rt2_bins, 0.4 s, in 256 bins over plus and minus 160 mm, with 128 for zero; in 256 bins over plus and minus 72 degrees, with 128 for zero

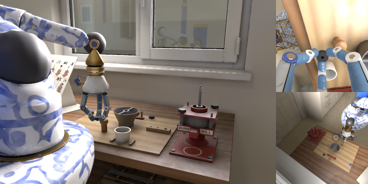R 389 61 84, 0 0 -100, 78 -62 0, 18, tips 0 -16 146, 15 9 146, -15 9 145. Camera -244 -387 352, 89 41 -23, 42 -91 0

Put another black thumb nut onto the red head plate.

0 158 74 157 128 128 190 249 128 128 128 128 128 128 128 128 128
